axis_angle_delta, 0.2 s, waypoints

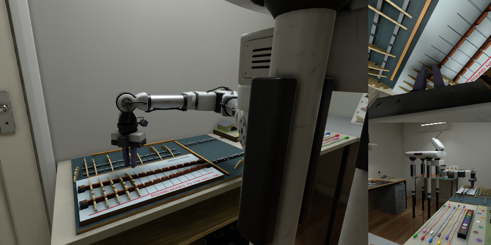R 658 178 77, 1 0 -100, -71 -70 0, 16. Base. Camera -5 346 388, 84 -49 -24, -51 -86 0

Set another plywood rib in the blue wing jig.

position: 3.2 -0.7 0.0; rotation: 0.00 0.00 -1.00 23.0
base: 0.0 0.0 0.0
